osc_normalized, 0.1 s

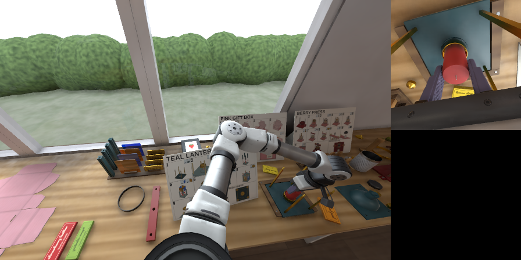R 487 -498 83, 15 0 -99, 0 100 0, 40. Base. Head -7 39. Camera 255 -11 674, 77 -9 -63, -12 -99 0

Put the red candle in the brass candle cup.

[0.000, 0.000, 0.000, 0.000, 0.000, 0.000, 0.02, 0.000, 0.000, 0.000, 0.000, 0.000]
